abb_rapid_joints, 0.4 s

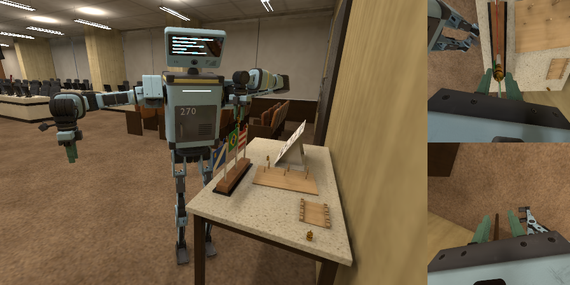R joints 34 84 -24 90 -96 93 90, 356 -599 239, 0 0 -100, -100 -4 0, 38. L joints 114 49 -87 131 -71 94 -156, 296 184 362, 0 0 -100, 86 51 0, 29. Torso joints 520. Base. Camera 1283 -308 568, -90 32 -31, 33 94 2
T_ROB_R: MoveAbsJ [33.9,83.7,-23.9,89.8,-95.7,93.4,90.2], vmax, fine, tool0;
T_ROB_R: g_MoveTo 38.0;
T_ROB_L: MoveAbsJ [114.3,49.1,-87.1,131.1,-70.6,94.5,-156.0], vmax, fine, tool0;
T_ROB_L: g_MoveTo 28.9;
Set_torso [520.3];
Set_base [0.0,0.0,0.0];

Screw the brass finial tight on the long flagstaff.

T_ROB_L: MoveAbsJ [114.7,49.0,-87.5,131.1,-70.6,94.2,-149.2], vmax, fine, tool0;
T_ROB_L: g_MoveTo 34.8;
Set_base [-0.1,0.1,0.0];
